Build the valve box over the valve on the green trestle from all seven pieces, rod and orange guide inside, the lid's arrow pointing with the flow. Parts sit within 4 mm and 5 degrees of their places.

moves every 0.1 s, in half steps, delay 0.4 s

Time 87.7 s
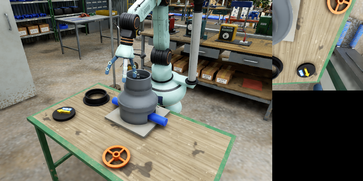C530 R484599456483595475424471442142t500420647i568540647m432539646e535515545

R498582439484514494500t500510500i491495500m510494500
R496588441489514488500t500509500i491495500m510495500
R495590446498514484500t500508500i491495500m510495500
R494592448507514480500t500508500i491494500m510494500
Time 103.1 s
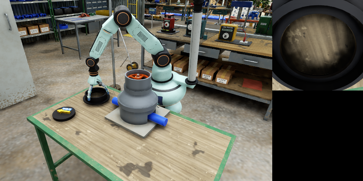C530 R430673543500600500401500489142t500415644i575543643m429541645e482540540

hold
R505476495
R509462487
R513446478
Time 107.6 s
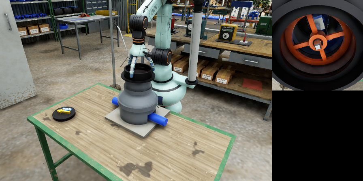C530 R505605492500600501401500489142t500415644i574543643m429541645e545513563

hold
R500508500t500521506i469482508m532482507
R500510500t500507503i490494505m510494504
Rt500499500i501500499m499501500
R500502500t500497500i503502499m498502500
R500480500t500496499i503502497m497502499
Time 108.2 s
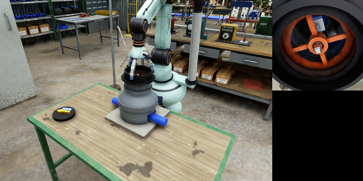C530 R505608492500600501401500489142t500415644i574543643m429541645e545513562

R500456500t500485489i516510488m486508489
R491446496t500483487i518510487m484509487
R477448489498500500500t500490491i512507492m488507490
R450454473493502504500t500498498i500500499m495503496
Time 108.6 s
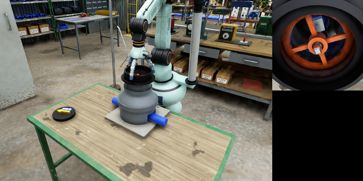C530 R505608492500600501401500489142t500411643i578545642m425543644e545513562

R427460462486504510500i495497503
R415466457479504515500
R416474459474506521500m501500500
R412482461471506524500
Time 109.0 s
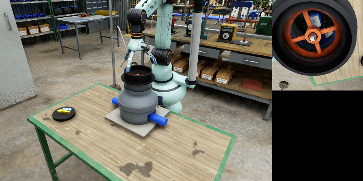C530 R499595489499600498401499490142t500397632i592553631m411551633e546513562

R412496468471506525500
R409514475471506525500
R407530483473506525500
R406544494477506524500
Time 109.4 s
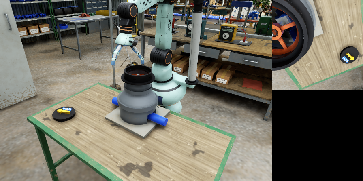C530 R482589480488598483401487494142t500398633i588551634m411551633e545513558

R407554500483508523500
R413562505490508517500
R416568510495508514500
R417572514500508508500
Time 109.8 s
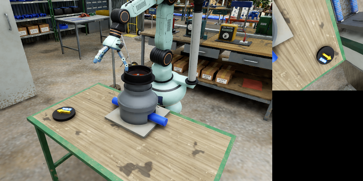C530 R461593475470589465405469503142t500398633i588551634m412551634e544514553

R420574517503508505500
R422576519505508503500
R424576518506508501500
R427576520511508493500
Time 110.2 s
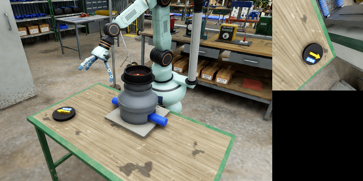C530 R442607476458582462409459511142t500398633i588551634m412551634e535515544

R427578520514506488500
R425580520516506482500
R427578522519508477500
R427576522522508472500
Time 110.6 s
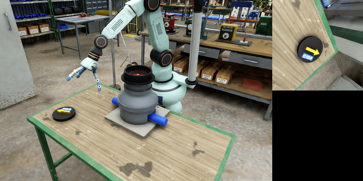C530 R424623480456584468410459514142t500398633i588551634m412551634e519520535

R429572519522506470500
R430570517519506469500
R430570517518506471500
R427572520514504474500
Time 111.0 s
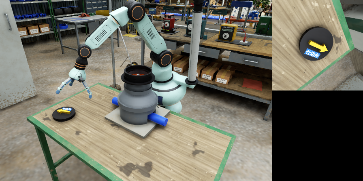C530 R409640486470593481405472514142t500398633i588551634m412551634e498532527

R429572519509504479500
R440562517505502488500
R456546513
R477522506
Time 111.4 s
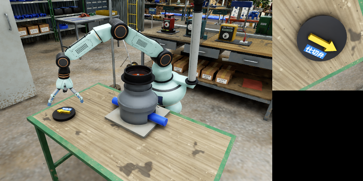C530 R394656490493600496401493515142t500398633i588551634m412551634e476555522

hold
R498498499
hold
R500500500500502500500
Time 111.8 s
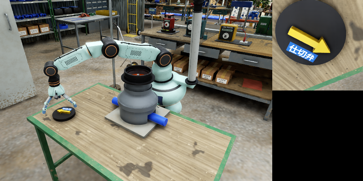C530 R383669494501600500401501516142t500398633i588551634m412551634e462582522

R500500500
hold
Rt500503504i495497506m505497506
Rt500518512i492495507m510494508
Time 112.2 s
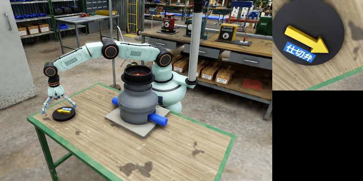C530 R382669494501600500401501517142t500398633i588551634m412551634e461584522

Rt500515510i484491510m516491510
Rt500510506i483490509m517490509
Rt500503502i483490508m517490508
Ri483490506m517490506
Ri482490505m518490505
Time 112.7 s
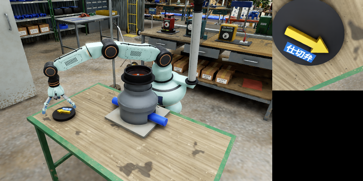C530 R382669494501600500401501517142t500402637i585549638m416549638e461584522

Rt500501501i482490504m518490504
Rt500504501i482490502m518490502
Rt500507502i482490501m518490501
Rt500509501i484491499m515491499
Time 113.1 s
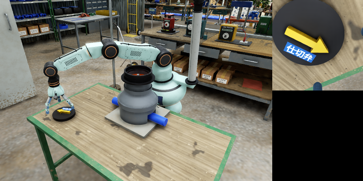C530 R382669494501600500401501517137t500413644i562536648m439535649e461584522

Rt500508501i487492498m512493498
Ri491494498m508495498
R500504500i493496497m507496497
R499520502t500499500i494497497m506496497
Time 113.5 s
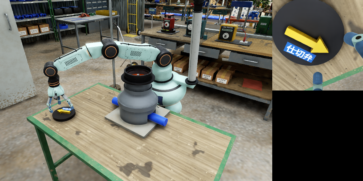C530 R382669494501600500401501517106t500417646i544525651m457525651e461584522

R499538504500498502500t500498500
R499544502t500497500
R500538500
R500522500
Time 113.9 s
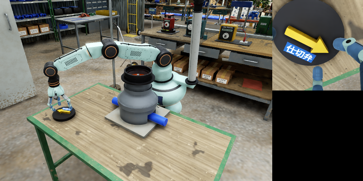C530 R382669494501600500401501517081t500425647i530517649m470518649e461584522

R502512501
Rm501502501
Ri499501501
Rt500511500i496498500m504498500
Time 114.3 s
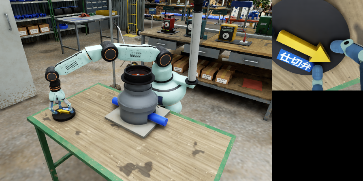C530 R382677494500600500401500516076t500422647i526515646m473514646e461588522

R502506500t500516500
R502502500t500516500
Rt500508500i496498500m504498500
Rm504498500
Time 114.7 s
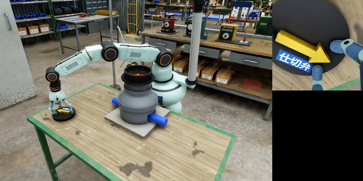C530 R382677495499600500401499516075t500424647i527515646m474515646e461587522

Ri497498501
Ri497498501m504498501
Ri496498501
R499502502i496497500m504498500
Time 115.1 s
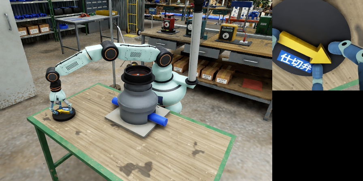C530 R383677494499600500401499516063t500432646i522513646m478512646e461587522

Ri495497500m505497500
Ri495497500m505497500
Ri495497500m501500500
Rt500516501i493496497m507496497
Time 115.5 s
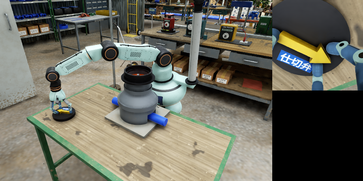C530 R382677494499600500401499516060t500432646i520512647m481511647e461587522

Rt500528500i481489488m520489488
Rt500540497i471483478m530483477
Rt500541496i468481475m532480474
hold
R498498500
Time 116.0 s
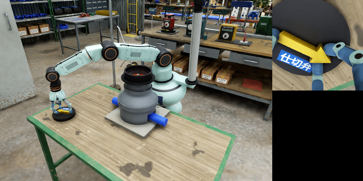C530 R382677494499600500401499516054t500433646i516510647m484510647e461587522

R498488500i469480476
R498474500
R500454500
R502442500i468478474
R502450501
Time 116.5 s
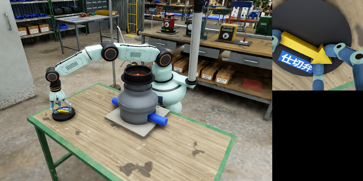C530 R382677494500600500401500516052t500435646i516511646m485510646e461587522

hold
hold
hold
R500492500500500498500
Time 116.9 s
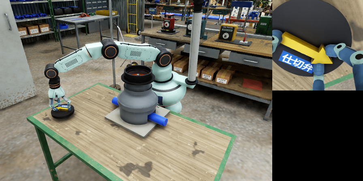C530 R382669494499600500401499516052t500436646i516511647m485511646e462582522

hold
R508484500
R523470501
R539450501500502498500
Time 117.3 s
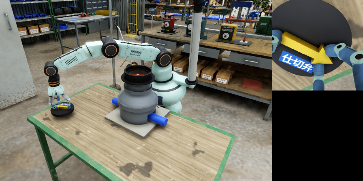C530 R382668495499600500401499516052t500436646i516511647m485511646e462582522

R554430501500506498500
R566418501500508498500
R572416501500508498500
R574412501500510498500
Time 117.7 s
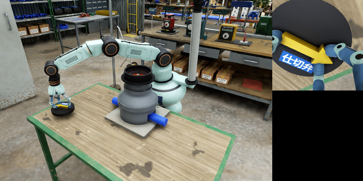C530 R384666495500600500401500516052t500436646i516511647m485511646e463578522

R574412501500510498500
R572412501500510498500
R572412501499510496500
R572412501499510496500
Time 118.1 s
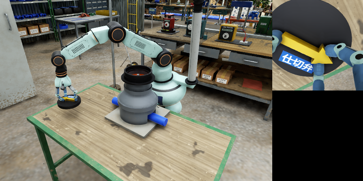C530 R397651495499600500402499521052t500436646i516511647m485511646e474557523

R572414501500510498500
R574414501501512498500
R574414501499512496500
R576414500499510496500
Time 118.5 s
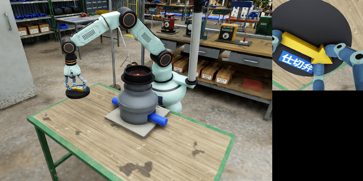C530 R413633495499600499404499529052t500436646i516511647m485511646e489539526

R579418502500510498500
R582420501500510498500
R582422501500510498500
R584426500500512498500
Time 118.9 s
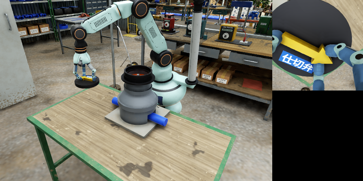C530 R429616495499600499407500537052t500436646i516511647m485511646e506527530

R591432501499512496500
R593442500499510496500
R599450501500510498500
R601470500500510498500
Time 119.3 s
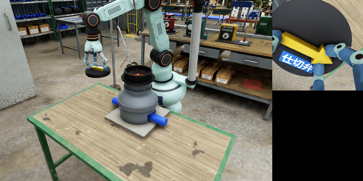C530 R447600495499600499410499544052t500436646i516511647m485511646e522519537

R607488501499510496500
R603506500499510496500
R603516500500510498500
R593518500498506499500
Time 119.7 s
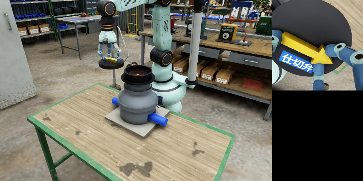C530 R467588495499600499414499551052t500436646i516511647m485511646e538514546

R574514501497504497500
R547506499
R520498497
hold
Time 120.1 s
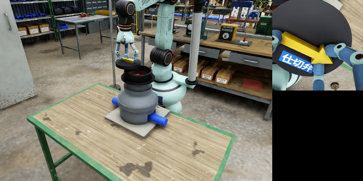C530 R490590495499600500418499557052t500436646i516511647m485511646e548513560

hold
hold
R500498500
R501502498500498500500
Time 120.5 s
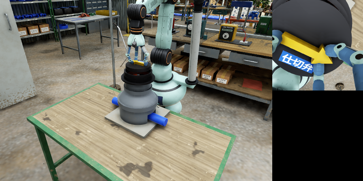C530 R502593495499600499419500559052t500436646i516511647m485511646e549514567

R501504498
R501504498
R500506500498500500500
R500508500
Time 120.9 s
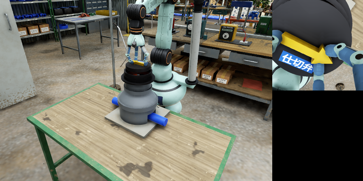C530 R501593495500600499419500559052t500436646i516511647m485511646e549514567

R500510500
R502514500
R502516500
R500514500
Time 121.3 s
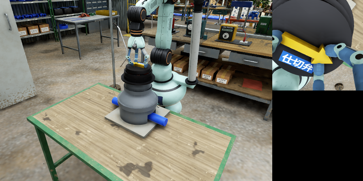C530 R501596494499600499419499558052t500436646i516511647m485511646e549514566

R500506500
R500498502t500538496i469479475m530478476
hold
hold
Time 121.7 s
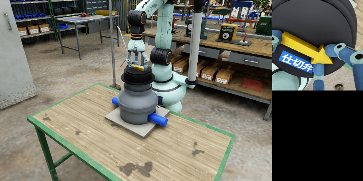C530 R502600494499600499419499558052t500436646i516511647m485511646e548514565

R500508500500500500500t500529499i475483483m524483484
R500510500t500510501i491494496m509494496
R500508500t500499500i501501500m499501500
R500502500t500497500i502502500m497502500
R500480502t500496500i504502500m495502500
R502456501498500500500t500487499i526514499m473514500
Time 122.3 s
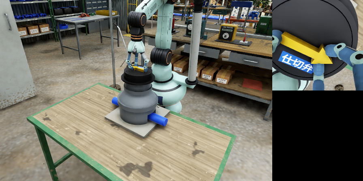C530 R501601494498600499419499558052t500436646i516511647m485511646e548514565

R506436507489500507500t500479497i542522498m458522499
R510432514480500513500t500474491i545525499m454525500
R516434523473500517500t500479490i531517500m469517500
R520444530472500519500t500491495i518509499m482510499
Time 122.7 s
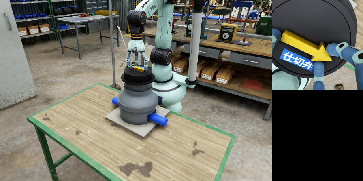C530 R501598494499600499419499558061t500431646i520514647m481513646e548514565

R523450534470500520500t500501501i507503499
R523450538470500520500t500508506
R523452538472500519500t500508506
R523454536472500519500t500510506
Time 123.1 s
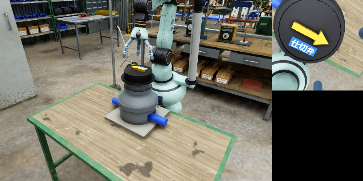C530 R504584497488598483419500558142t500403637i567539647m434539648e556516579

R520460530479500513500t500509505
R516468523486500510500
R509482512493500506500
hold
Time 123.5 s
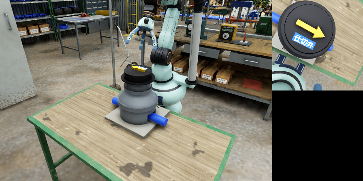C530 R509573505474589462419501558142t500410643i571541646m429541647e569527600

R500500498500500500500
hold
R500500500
hold
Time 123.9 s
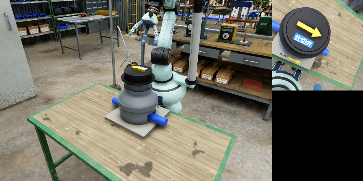C530 R511567509468582453418501558142t500418647i571541646m429541647e566536615

R498502499502500500500t500494497i505503497m494503497
R484506494507500496500t500482488i516509488m484509488
R466512488513500495500t500474481i524514483m476514482
R454518480517502492500
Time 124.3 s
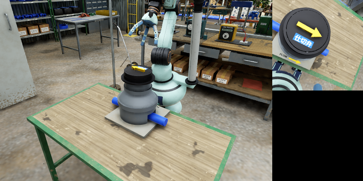C530 R511567509468582453418501558142t500418647i571541646m429541647e567536615

R433524477521502487500
R417530473527502483500m496502496
R410536470530502480500
R408540475528502481500i500500499
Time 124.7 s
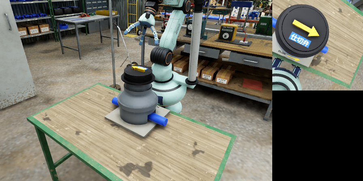C530 R507569507471587459419500558142t500397633i589551635m412551635e579531601

R407544483524502480500
R410548493520504481500
R410552503516506482500
R415556514512506483500
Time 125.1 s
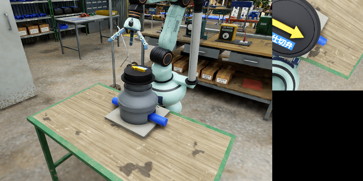C530 R486577501485597481419499559142t500391627i595555629m405555629e564516567

R422560527507508486500
R429564538503510489500
R439562548500510492500
R443564553497510497500
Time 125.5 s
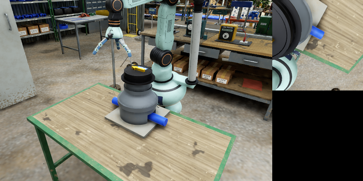C530 R469587501498600493421503562142t500391627i595554629m405555629e548514552

R448566556496510499500
R454570558495508497500
R467574557497508497500
R479582557498508499500
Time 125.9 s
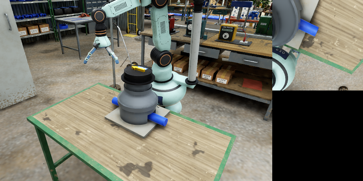C530 R454601511507600494426509567142t500391627i595554629m405555629e531516542

R494584553498504499500
R510586549498502499500
R523588546498502499500
R534584539500500498500
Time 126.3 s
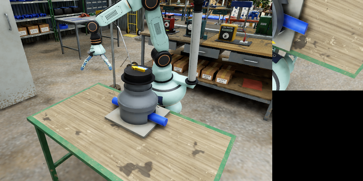C530 R445618523509599490431514571142t500391627i595554629m405555629e520519541

R542586537500498498500
R543584535500498498500
R545586534500498498500
R544584528498498499500
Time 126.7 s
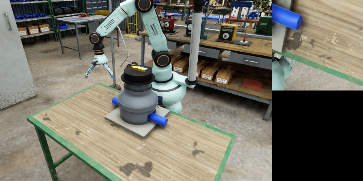C530 R448637534511599487433517572142t500391627i595554629m405555629e512521541

R542580511
R537572493500500498500
R529556485
R519538485
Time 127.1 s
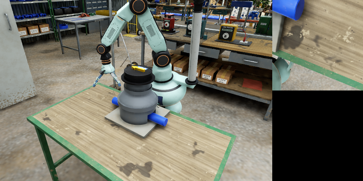C530 R458656541513598487432518571142t500391627i595554629m405555629e504524542

R508518492
hold
hold
R501500498
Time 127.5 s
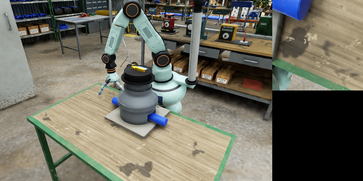C530 R466670540514598486432520571142t500391627i595554629m405555629e495530541

R506510490
R508518484
R512522481500500502500
R514522482
